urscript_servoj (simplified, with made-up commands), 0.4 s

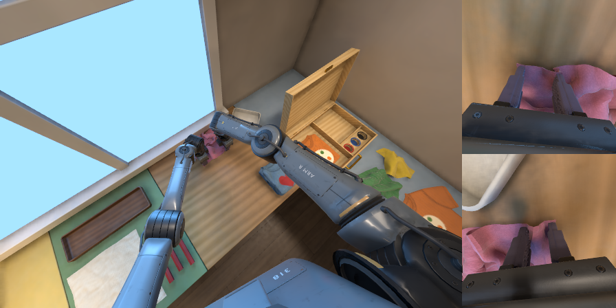R joints 69 -1 -127 25 -53 21 27, 602 -163 14, 0 0 -100, -97 -23 0, 29. L joints 41 -13 -24 34 -21 -74 -30, 574 -10 22, 1 0 -100, 97 22 1, 44. Torso joints 516. Base. Head -25 67. Camera 214 -25 846, 36 -17 -92, -42 -91 0
right: servoj([1.2101, -0.0095, -2.2184, 0.4421, -0.9269, 0.3630, 0.4667])
right: rq_move(175)
left: servoj([0.7115, -0.2348, -0.4139, 0.5848, -0.3644, -1.2940, -0.5289])
left: rq_move(136)
set_torso([0.516])
set_base([0.000, 0.000, 0.0000])
set_head([-0.4290, 1.1621])

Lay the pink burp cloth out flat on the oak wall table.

right: servoj([1.2093, 0.0012, -2.2043, 0.4642, -0.9269, 0.3415, 0.4681])
right: rq_move(190)
left: servoj([0.7056, -0.2335, -0.4089, 0.5836, -0.3682, -1.2993, -0.5288])
left: rq_move(137)
set_base([0.000, 0.000, -0.0001])
